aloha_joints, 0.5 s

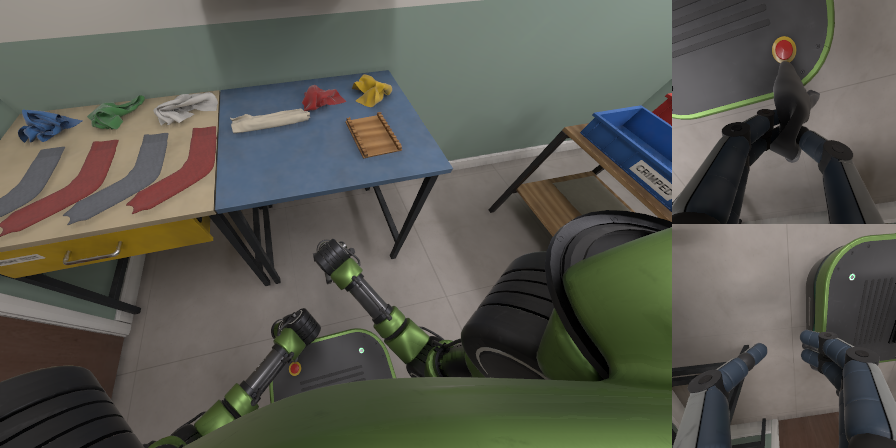R joints -30 -10 114 -17 -73 -150, 402 -65 537, -9 0 -100, -100 0 9, 36, tips 0 -27 145, 12 26 146, -12 26 147. L joints -50 -21 98 -32 -100 -61, 240 112 402, -6 0 -100, 35 94 -2, 0, tips 0 5 145, 12 -2 147, -12 -3 146. Torso joints 358. Base. Camera 98 -16 1349, 51 -12 -85, -23 -97 0
[-0.873, -0.362, 1.718, -0.565, -1.739, -1.063, 0.00, 0.000, 0.005, 0.145, 0.012, -0.002, 0.147, -0.012, -0.003, 0.146, -0.518, -0.179, 1.982, -0.296, -1.270, -2.615, 0.29, 0.000, -0.027, 0.145, 0.012, 0.026, 0.146, -0.012, 0.026, 0.147, 0.358, 0.000, 0.000, 0.000]

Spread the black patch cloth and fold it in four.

[-0.782, -0.375, 1.847, -0.645, -1.694, -1.306, 0.00, 0.000, -0.021, 0.129, 0.012, 0.021, 0.134, -0.012, 0.017, 0.135, -0.518, -0.179, 1.982, -0.296, -1.270, -2.615, 0.29, 0.000, -0.027, 0.145, 0.012, 0.025, 0.146, -0.012, 0.027, 0.146, 0.358, 0.000, 0.000, 0.000]
